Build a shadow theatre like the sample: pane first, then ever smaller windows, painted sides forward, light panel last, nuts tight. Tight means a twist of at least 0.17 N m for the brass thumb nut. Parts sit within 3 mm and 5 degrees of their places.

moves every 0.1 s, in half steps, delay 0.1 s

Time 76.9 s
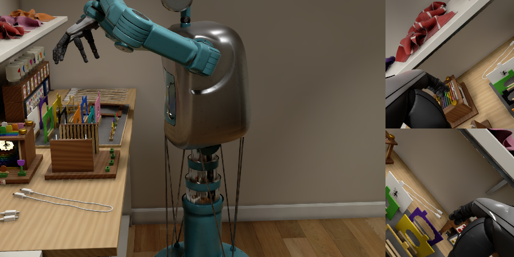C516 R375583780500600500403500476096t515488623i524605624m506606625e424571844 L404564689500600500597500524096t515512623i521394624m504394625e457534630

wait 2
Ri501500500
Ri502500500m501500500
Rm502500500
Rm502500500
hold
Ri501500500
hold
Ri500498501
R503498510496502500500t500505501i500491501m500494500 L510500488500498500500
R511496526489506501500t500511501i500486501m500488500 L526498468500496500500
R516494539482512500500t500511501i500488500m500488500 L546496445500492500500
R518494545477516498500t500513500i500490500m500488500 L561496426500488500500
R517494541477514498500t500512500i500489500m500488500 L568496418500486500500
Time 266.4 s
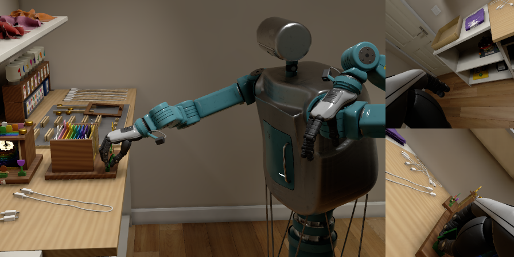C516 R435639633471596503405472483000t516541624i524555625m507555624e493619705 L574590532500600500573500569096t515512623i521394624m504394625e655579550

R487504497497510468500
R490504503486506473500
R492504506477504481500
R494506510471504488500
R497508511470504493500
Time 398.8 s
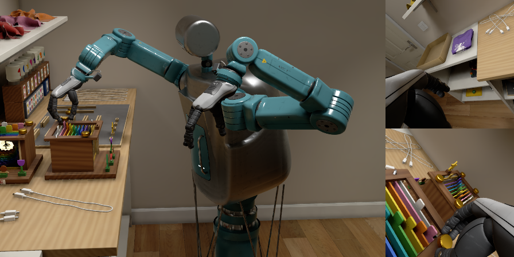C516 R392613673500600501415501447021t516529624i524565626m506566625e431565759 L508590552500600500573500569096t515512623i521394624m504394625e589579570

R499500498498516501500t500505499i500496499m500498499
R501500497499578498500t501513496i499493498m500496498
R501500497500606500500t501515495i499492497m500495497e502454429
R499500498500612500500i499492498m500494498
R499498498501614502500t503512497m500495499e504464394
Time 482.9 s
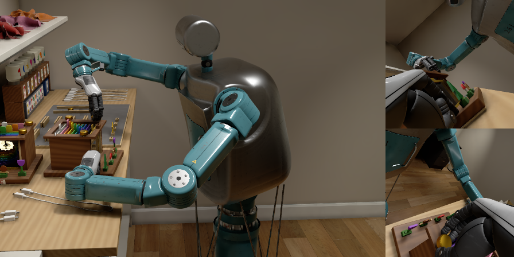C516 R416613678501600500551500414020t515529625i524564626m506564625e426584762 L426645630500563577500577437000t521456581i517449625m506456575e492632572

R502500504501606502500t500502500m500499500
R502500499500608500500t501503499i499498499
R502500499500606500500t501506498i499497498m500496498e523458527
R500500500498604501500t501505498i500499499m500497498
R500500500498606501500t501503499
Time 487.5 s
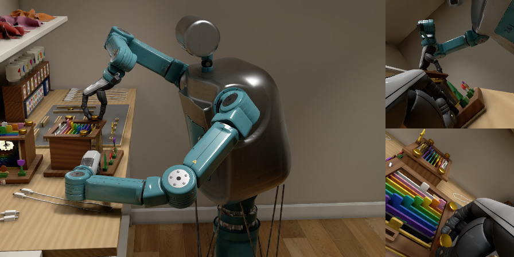C516 R417613678500600500400500509020t514530625i524566625m506564625e430561750 L426645630500563577500577437000t521456581i517449625m506456575e492632572

R498500501500390500500t500497500i500502500m500503500
R498502501500390500500i500501500e514552592
R498500501499390498500
R498500501499394498500
R497500499497396499500t501499500
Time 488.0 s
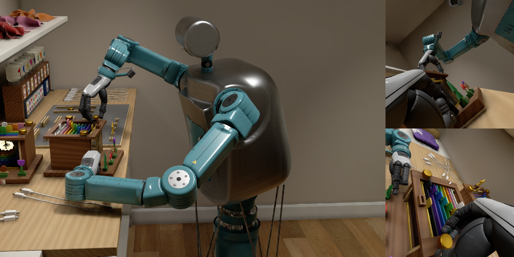C516 R417613678500600501439501421026t514526625i524567625m506568625e433574771 L426645630500564577500577436000t521456581i517449625m506456575e492633571

R497500499500396500500
R497500499500392500500
R499502498500390500500t500505500i499496500m500495500
R499502498500388500500t500507499i499498500m500497499
R499500498498420501500t500501500i500499500m500499500
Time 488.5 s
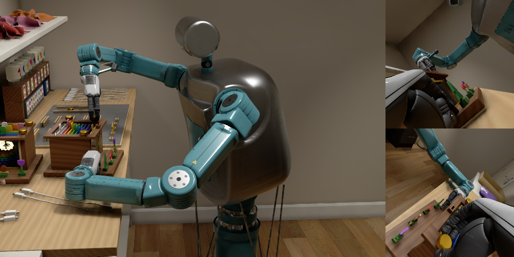C516 R417613678500600501531500405023t515528625i524566625m506566625e427584763 L426645630500564577500577436000t521456581i517449625m506456575e492633571

R500500500498506501500t500502500i500499500m500499500
R501500502501580502500t500508498i500496499m500496499
R501500502503606501500t501516495i499493498m500493497
R502500499500608500500t502516495i499493498m500492497e529466548
R502500499498606501500t502513496
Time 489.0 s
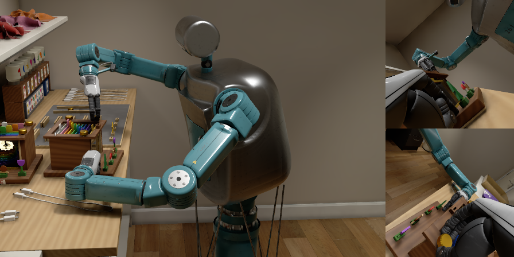C516 R417613678500600501488501401017t515531624i524563625m507564625e431580770 L426645630500564577500577436000t521456581i517449625m506456575e492633572

R502498499498604501500m499493498
R499500498499606498500t502512497
R499500498499608498500t502511497i499495499e493448452
R499498498500610500500t501510497m500494498
R501498497500614500500t501508498i499497499m500496499
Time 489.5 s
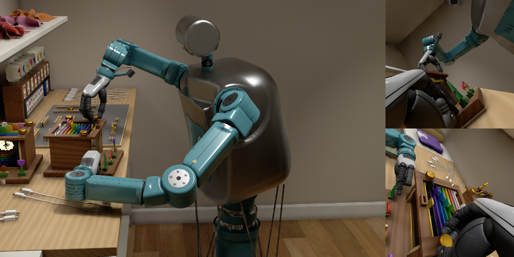C516 R417613678500600500411501455017t515531624i524563625m506563625e431568762 L426645630500564577500577436000t521456581i517449625m506456575e492632572

R499500498500614500500t500503499i500499499m500498499e489454395
R500500500500604500500t500499500i500501500m500501500e506442402
R500498500501530502500t500499500i500501500
R500498500500444500500t500499500i500502500m500502500
R499500503499398498500t500498500i500502500m500502500 Li500500499
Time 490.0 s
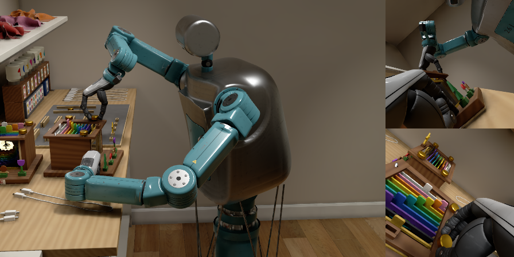C516 R417613677500600500400500505021t515529624i524564625m506565625e430561751 L426645630500563577500577437000t521456581i517449625m506456575e492632572

R499502503500388500500t500498500i500502500 Li500500499
R500502500500388500500
R498500501499390498500e515548569
R497500499497392499500t500499500
R497500499497394499500i500501500m500501500
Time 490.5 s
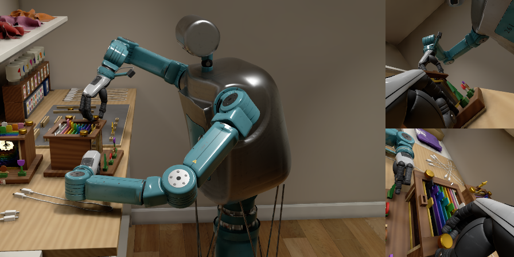C516 R417613678500600501442501419025t515527624i524567625m506567625e433574771 L426645630500564577500577436000t521456581i517450625m506456575e492632572

R497500499497396499500t500499500
R496500497498394501500
R497500499500390500500t500504500i500496500m500495500
R499500498500388500500i500496500
hold
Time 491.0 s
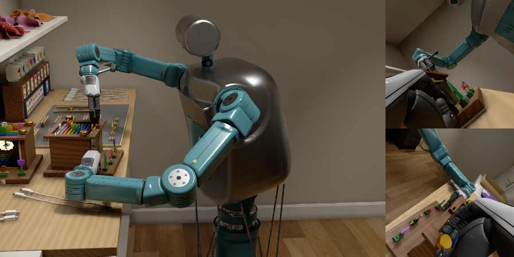C516 R416613678500600500535500406022t515528624i524566625m506566625e427584762 L426645630500564577500577436000t521456581i517449625m506456575e492632572

R500502500500524500500t501503499i499500500m500499499
R501500502501588502500t501511497i499497499m500497498
R501500502501608502500t502517495i499494498m500494497e532468562
R500500500500608500500t502514496
R502498499498606501500t502514496i499492498m500492497
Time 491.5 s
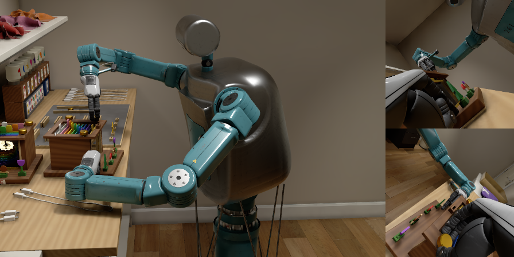C516 R417614678500600501494501400017t514532624i524564625m506563625e432579771 L426645630500564577500577436000t521456581i517449625m506456575e492632572

R502498499498604501500t502513496m499493498
R501498497497606499500i499493498
R501498497499608498500t503512496m500494498e492446446
R501498497500612500500t503511497i499494498m500495498
R499498498501614502500m500496498
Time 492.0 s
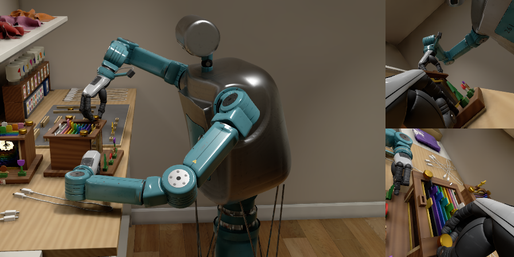C516 R417614678501600500414501449017t514531624i524564625m506562625e431567762 L426645630500564577500577436000t521456581i517450625m506456575e492632572

R499498498500614500500t502510498i499495499e493450391
R499498498500604500500e503450402
R499496498503564501500m500497499 Li500499500
R500498500503524501500t502510497i499496499
R500498500t503508498i499497499m500497499
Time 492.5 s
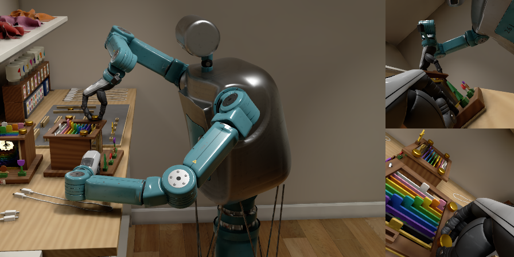C516 R417613678499600500403499526018t514531624i524564625m506563625e430558743 L426645630500564577500577436000t521456581i517449625m506456575e492632572

Rt502504499i500499500m500499500
Rt502503499
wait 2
R499498498
hold
Rt501505499i499496499m500497499
Rt501506499
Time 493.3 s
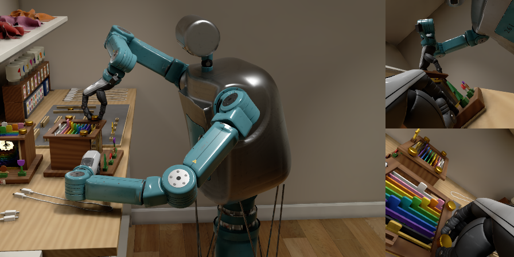C516 R417613678500600500404500527019t515530624i524564625m506563625e430558743 L426645630500564577500577436000t521456581i517449625m506456575e492632572

Rt501505499
R500498500499498498500t501503500i500499500m500499500
R500498500499494498500t500499500i500501500m500501500
R500500500500466500500i500501500m500501500
R500500500500424500500t500498500i500502500m500502500e503520571
R501500502500396500500t500498500i500503500m500502500
R501500502500390500500t500497500m500502500
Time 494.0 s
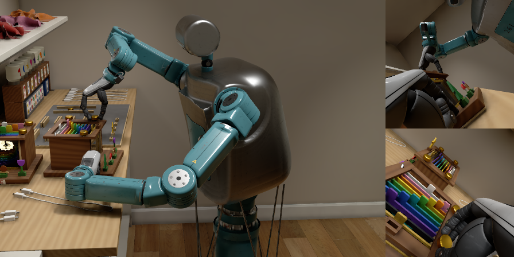C516 R417613678500600500401500489022t514528624i524566626m506565626e431562756 L426645630500564577500577436000t521456581i517449625m506456575e492632572

R498502501500390500500t500498500e512554588
R498502501499392498500m500502500
R498500501499394498500 Li499499500
R497500499500396500500t501500500
R497500499500396500500m500500499
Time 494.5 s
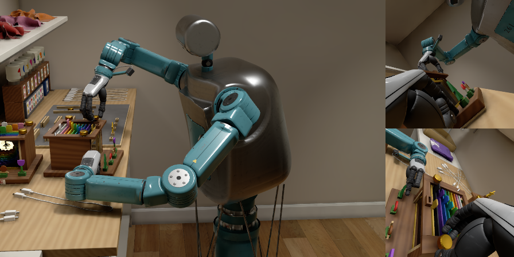C516 R417613678500600501455501411027t514526624i524568626m506568626e433576771 L426645630500564577500577436000t521456581i517449625m506456575e492632572

R497502499500392500500e476550476
R497502499500390500500t500505500i500495500m500495500
R497502499500388500500t500506499i500496499m500497499
R499500498498420501500t500501500i500498500m500499500
R502500499500506500500t500501500i500499500m500499500e504494507
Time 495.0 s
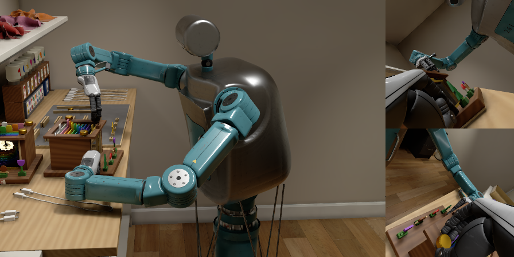C516 R416613678500600500548500412021t515529624i524565625m506565625e426585760 L426645630500564577500577436000t521456581i517449625m506456575e492632572

R501500502503580501500t500507498i500496499m500497499e524478555
R501500502501606502500t501515496i499492498m500493498
R502500499498608501500t502517495i499491498m500492497
R502500499498606501500t502515496i499493498e523458527
R502500499497604499500t502514496
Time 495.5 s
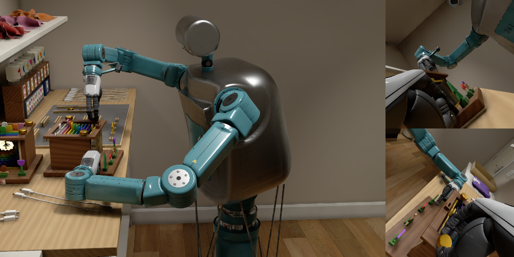C516 R417613678500600501478501402017t514531624i524562625m506563625e432578771 L426645630500564577500577436000t521456581i517449625m506456575e492632572

R501500497499606498500t502512496i499495498m500494498
R499498498499608498500t503509498i499496499m500495499
R499498498500610500500t503508498i499497499m500496499e488446425
R501500497500612500500t502507499
R501500497501614502500t500503499i500499499m500498499
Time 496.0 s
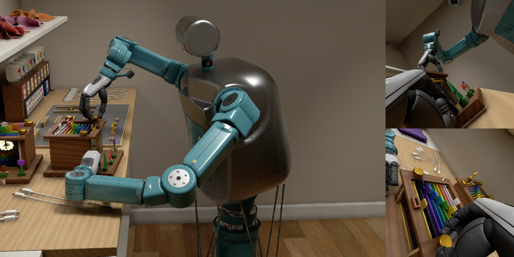C516 R417613678501600500404500474018t515531624i524563625m507564625e430565758 L426645630500564577500577436000t521456581i517449625m506456575e492633572

R502498499501606502500t499500500i501500500m500500499e504442399
R500500500502532499500t500499500i500501500m500501500e512462467
R500500500502444499500t500498500i500502500m500502500
R499502503500398500500t500498500i500503500m500502500 Li500500499
R499500503500388500500i500502500
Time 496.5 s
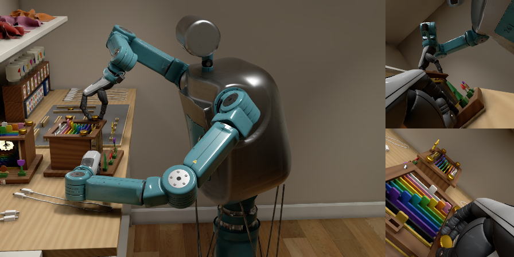C516 R417613678500600500403500476023t514528624i524565625m507566625e431562757 L426645630500564577500577436000t521456581i517450625m506456575e492632572

R498500501500388500500t500499500
R498500501499390498500t501498500i499501500
R498500501499394498500
R497500499500396500500i500501500
R497500499500394500500e483554493
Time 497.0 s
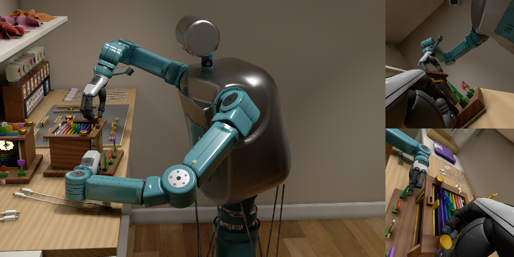C516 R417613678500600501458501409026t514526624i524567625m507567625e433577771 L426645630500564577500577436000t521456581i517450625m506456575e492632572

R497500499500390500500t501501500
R497502499500386500500t501505500i500496500m500496500
R499500498498386501500
R499500498497444499500m500496500
R499502498500534500500t500506498m500498499
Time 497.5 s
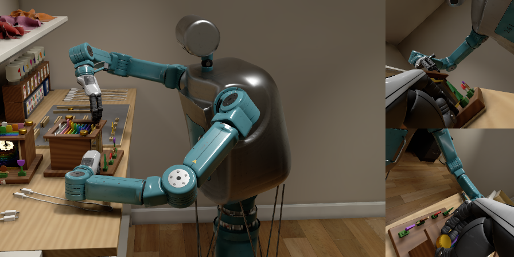C516 R417613678501600499551499414020t516528625i524564625m507564625e426586760 L426645630500563577500577437000t521456581i517449625m506456575e492632572

R501502502503592501500t500514496i499496499m499495498
R501500502501608502500t501515495i499495498m499495497e530468559
R502500499500606500500i499493498m500493497 Li499499500
R502498499498604501500t503512497
R501498497497604499500m500494498
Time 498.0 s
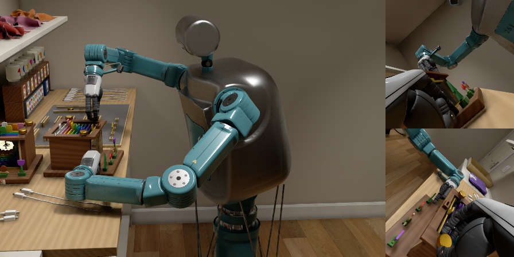C516 R417613678500600501473501404017t514532623i524564625m506563624e432579771 L426645630500564577500577436000t521456581i517450625m506456575e492632572

R501498497499608498500
R501498497500610500500t503512497m499495498e489448443
R501498497500612500500t503511497i499495498
R499498498500614500500t503510498i499496499m500496499e488444403 Li499498500
R499498498502614499500t503509498e498438391 Li499498500
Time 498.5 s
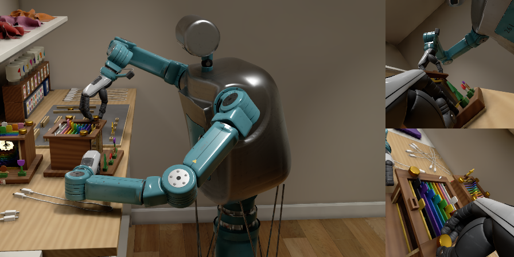C516 R417613678501600499402501480017t514531624i524563625m506563625e429566756 L426645630500564577500577436000t521456581i517450625m506456575e492632572

R501498497503600501500m500497499e512432401
R499498498501560502500t503508498i499496499
R500498500501522502500t503507498i499497499m500497499
Rt503506499
hold
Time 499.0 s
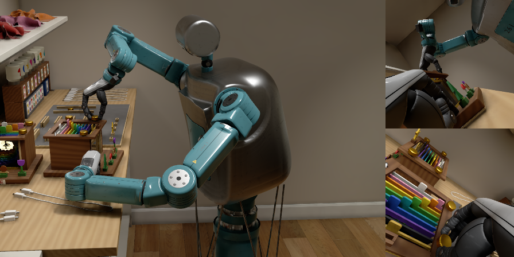C516 R417613678499600499404500527018t515531624i524564625m506563625e430558743 L426645630500564577500577436000t521456581i517449625m506456575e492632572

R499498498502498499500t502504499i499498499m500498499
R499500498502496499500t500501500i500499500m500499500
R500500500500480500500t500499500i500501500m500501500
R500500500499440498500t500499500i500501500m500502500e502514560
R498502501499406498500t500498500i500502500m500502500
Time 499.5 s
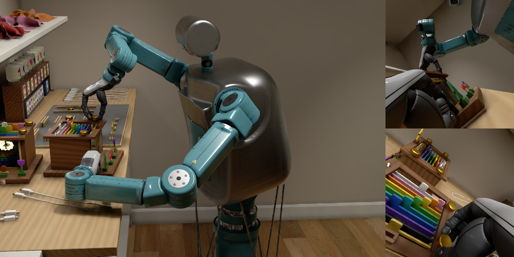C516 R417613678500600500401500515020t515529625i524565625m506564626e430559748 L426645630500564577500577436000t521456581i517449625m506456575e492632572

R499502503500392500500t500498500i500503500m500502500
R499500503500390500500t500498500i500502500m500502500e511552596
R500500500500390500500t500498500
R498500501499392498500
R497502499499396498500 Li500499500
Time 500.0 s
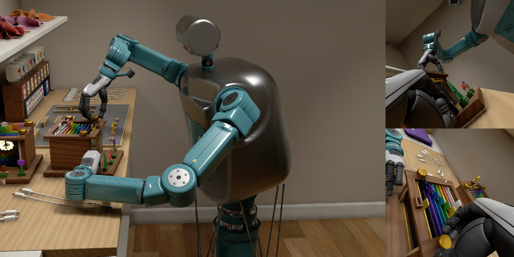C516 R417613678500600501433501426026t515527625i524568625m506567625e433572770 L426645630499564577500577436000t521456581i517449625m506456575e492632572

R497500499497398499500
R497500499498394501500e480548483
R497502499500390500500t500504500i500499500m500497500
R497502499500388500500t500505500i500496500m500495500
R500500500500396500500m500496500
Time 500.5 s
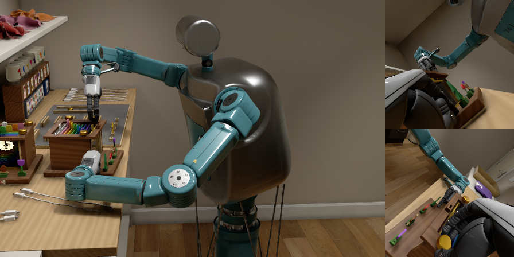C516 R416613678501600500523500403024t515528625i524567625m506566626e428583764 L426645630500564577500577436000t521456581i517449625m506456575e492632572

R500500500500470500500t500501499i500501500m500499499
R500502500501556502500t500505499i500500499m500498499e517486543
R501500502501600502500t501510497i500498499m500497498
R503500501500608500500t501513496i499495499m500495498 Li499500499
R502500499500608500500t502515495i499494499m500492497
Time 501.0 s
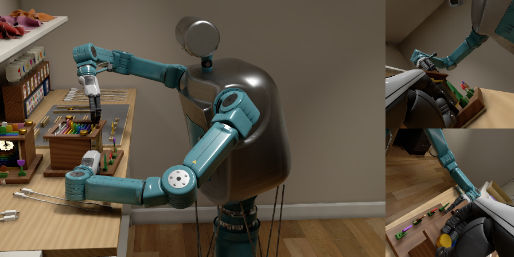C516 R416613678500600501506501400019t515531624i524565625m506564625e431581770 L426645630500564577500577436000t521456581i517449625m506456575e492633572

R502498499498606501500e517456511
R501498497498604501500t502514496
R501498497500606500500
R501498497500610500500t502513496 Li499499500
R501498497501612502500t502512497m499493498e487442414
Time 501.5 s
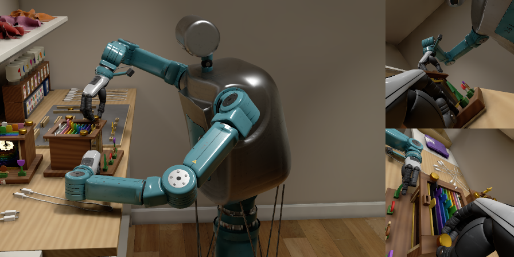C516 R417613678501600500415501448017t515531624i524564625m507563625e431569764 L426645630500564577500577436000t521456581i517450625m506456575e492632572

R501498497501614502500t501506499i500498500m500497499
R498498496501614502500t500501500i500501500m501500500e495450390
Rt500499500m500501500e509454435
R500500500501476502500t501499500i500502500m500502500
R499500503502412499500t501499499i500503500m500502499
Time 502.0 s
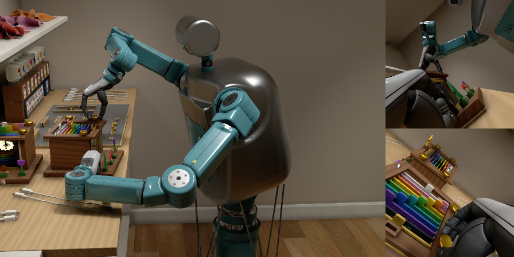C516 R417613677500600500400500504021t514529624i524565625m507565625e431559749 L426645630500563577500577437000t521456581i517449625m506456575e492632572

R497500504502390499500i500501500
R498500501500388500500t500499500
R500500500500388500500i500499500
R498500501499392498500t500499500m500501500e508548554
R497500499499396498500t500499500 Li499499500
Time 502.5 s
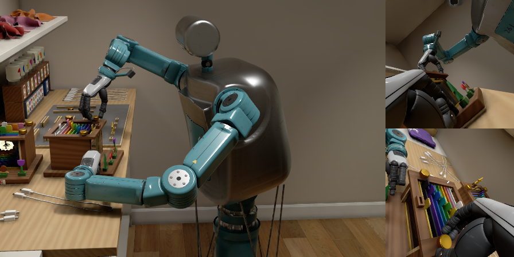C516 R417613678500600501444501417024t515528624i524566625m507567624e433573770 L426645630500564577500577436000t521456581i517450625m506456575e492632572

R497500499497396499500i500501500m500501501e487554502
R497502499500392500500t500499500
R497502499500386500500t500503501i500498501m499497501
R499500498500384500500i500497500m499495500
R499502498498412501500t500501500i500498500m500498500
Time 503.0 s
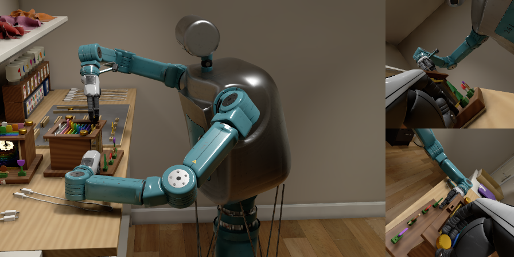C516 R417613678500600500529500404023t515528624i524566626m506566626e427584763 L426645630500564577500577436000t521456581i517449625m506456575e492632572

R500502500498496501500t501506498i500497499m500497499
R501500502501574502500t501509497i499497499m500497498
R502498504503606501500t501511497i499496499m500496498
R502500499500608500500t502512497i499494498m500495498e527468549
R502500499498606501500t503512497i499493498m500494498
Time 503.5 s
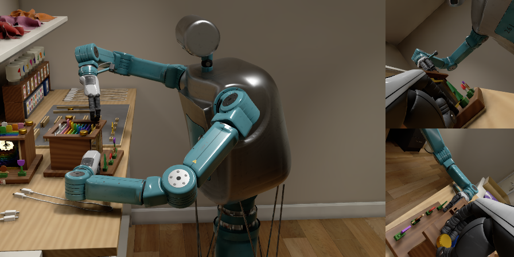C516 R417613678500600501500501400018t514531624i524565625m506564625e431582770 L426645630500564577500577436000t521456581i517449625m506456575e492632572

R502498499498604501500
R502498499500606500500t503513496i499493498m499494498
R501498497500608500500t503512497e491450453
R501498497500610500500t502511497i499494498m500495498
R499498498501612502500e487442410
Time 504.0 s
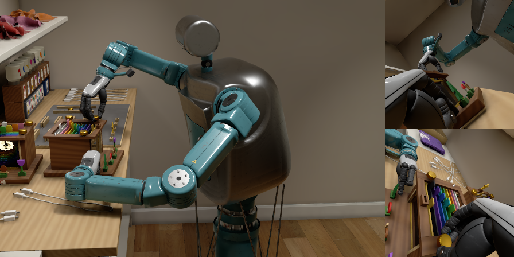C516 R417613678501600500412501453017t514531624i524564625m506563625e430570763 L426645630500564577500577436000t521456581i517450625m506456575e492632572

R499498498501614502500t502510498i499495499
R501498497501612502500m500496499e506434393
R499498498501578502500t503509498e517438424 Li500499500
R499496498503534501500t503508498i499496499m500497499
Rt503507498i499497499m500497499
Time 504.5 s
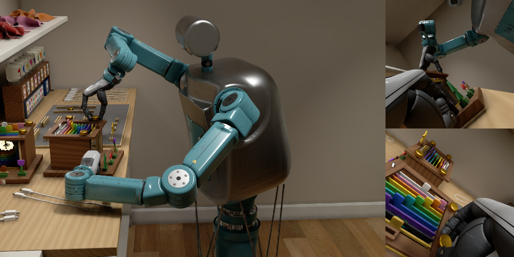C516 R417613678500600500403500526018t514531624i524564625m506563625e431557743 L426645630500564577500577436000t521456581i517449625m506456575e492632572

Rt502505498i500498499m500498499
Rt502504499
R500500500500496500500t501502500i500499500m500499500
R500500500500490500500t500500501i499500500m500500499
R500500500500458500500t500499500i500501500m500501500
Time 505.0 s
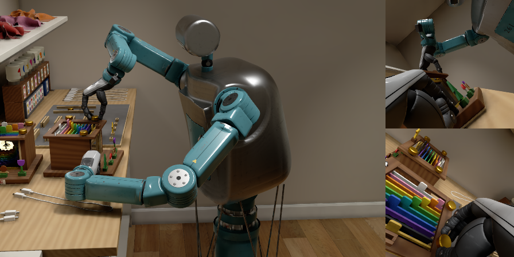C516 R417613678500600500403500524020t515529625i524565625m506564625e431557744 L426645630500564577500577436000t521456581i517450625m506456575e492632572

R500500500500418500500t500498500i500502500m500502500
R498500501500394500500t500498499i500503500m500502500e504542604
R498500501499388498500t500497500m500503500
R498500501500390500500i500501500 Li499498500
R498502501500392500500 Li499498500
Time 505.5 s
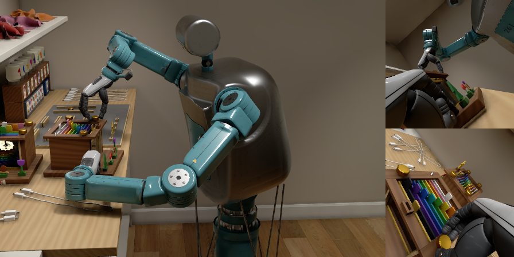C516 R417613678500600501421500439026t514526624i524568625m506567625e432569766 L426645630500564577500577436000t521456581i517450625m506456575e492632572

R498502501499394498500e507544544 Li499498500
R498500501499398498500
R497500499498396501500e484552495
R497502499500392500500t501500500
R497502499500388500500t501506500i500496500m500495500
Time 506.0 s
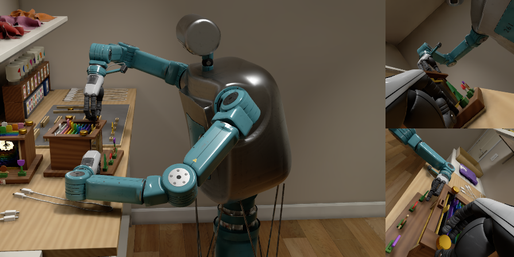C516 R417613678500600500495500400027t514526625i524568625m506568625e430581769 L426645630500564577500577436000t521456581i517449625m506456575e492633572

R499498498500388500500
R502500499500436500500i500496500m500495500 Li500499499
R500502500500524500500t500504498i500498499m500499499e509492522 Li500499499
R501502502501588502500t500512496i499496499m500496498 Li500500499
R501502502501608502500t501516495i499494498m500494497
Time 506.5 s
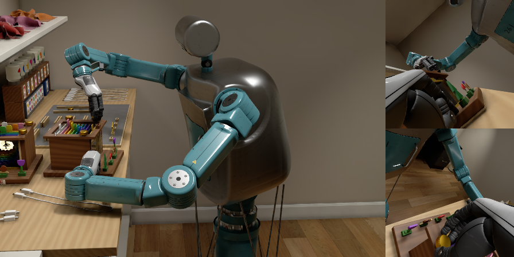C516 R416613678500600500533500406019t515530624i524564625m506564625e429583766 L426645630500564577500577436000t521456581i517449625m506456575e492633572

R502500499500608500500t502516495i499493498m499492497
R502500499498606501500t503516495i499492498e520462521
R502500499498604501500m499492497
R501500497499606498500
R499500498499608498500e492448446
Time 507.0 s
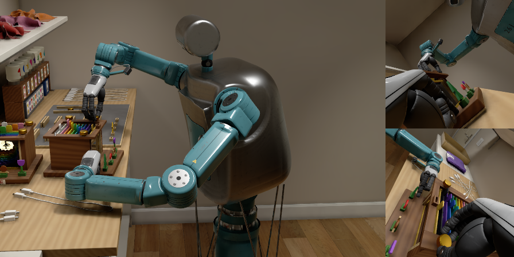C516 R417613678500600500433501426017t514532624i524564625m506563625e432573769 L426645630500564577500577436000t521456581i517450625m506456575e492632572

R499500498500612500500
R499500498501614502500t502510497i499495498m500495498
R499500498500614500500t500503499i500499499m500499499e492452392
R499498498500594500500t500499500i500501500m500501500e506446411
R500498500503514501500t500499500i500502500m500501500e512468485
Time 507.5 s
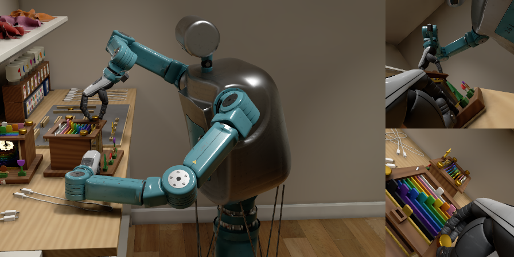C516 R417613678500600499401500514019t513530624i524564625m506564625e430559747 L426645630500564577500577436000t521456581i517449625m506456575e492632572

R500500500502432499500t501499500i500502500m500502500
R499502503500394500500t501498500i500502500m500502500
R498502501500388500500i500502500
R500500500500390500500i500501500
R498500501499392498500t501502500i500499500m501498500
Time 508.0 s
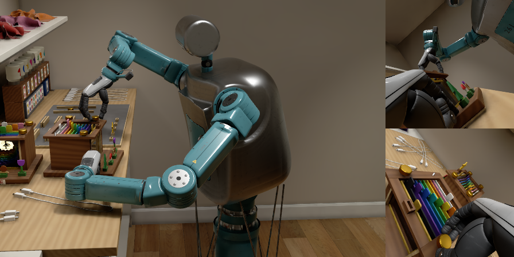C516 R417613678500600501423501437024t514528624i524567625m506567625e432569766 L426645630500564577500577436000t521456581i517450625m506456575e492632572

R496500502499394498500t501504500i500497500m501495500
R497500499497402499500
R499500498498464501500i500497501m500501500e501508506
R499500498500544500500i499500500m500498499
R502500499500592500500t500513496i499496498m499494497
